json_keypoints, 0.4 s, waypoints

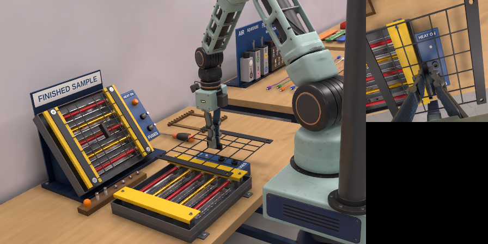R 462 -180 129, 0 -1 -100, 2 -100 1, 11. Base. Camera -316 909 714, 60 -72 -36, -79 -61 -8
{"arm": {"points": [461.3, -179.3, 248.6, 461.5, -164.2, 128.5, 462.1, -195.6, 128.7]}, "base": [0.0, 0.0, 0.000]}

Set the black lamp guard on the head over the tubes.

{"arm": {"points": [462.7, -55.3, 241.0, 462.8, -45.1, 121.0, 463.2, -65.1, 120.9]}}
